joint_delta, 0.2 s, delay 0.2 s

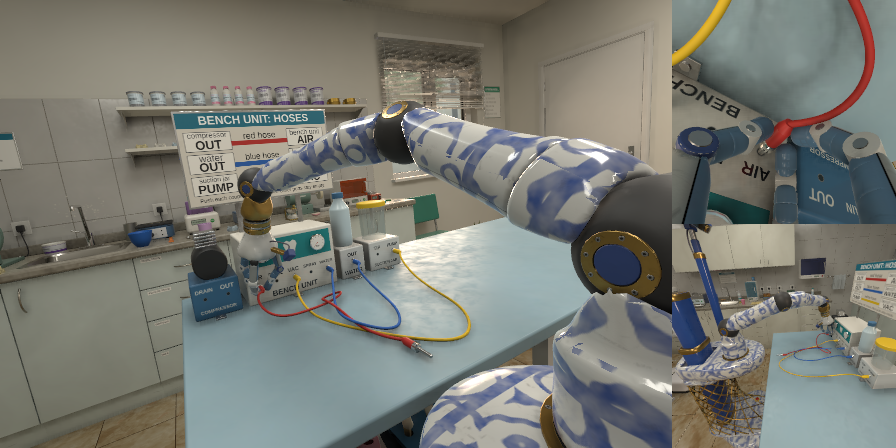R joints 11 63 58 64 -60 62 -49, 702 174 58, 28 6 -96, -5 100 4, 14, tips 0 -18 146, 10 10 145, -11 8 145. Torso joints 497. Base. Camera -29 306 299, 89 -43 -16, -45 -88 -12

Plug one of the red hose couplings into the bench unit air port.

R616470546658537366562512t500498500i511500503m494502502 B500500500
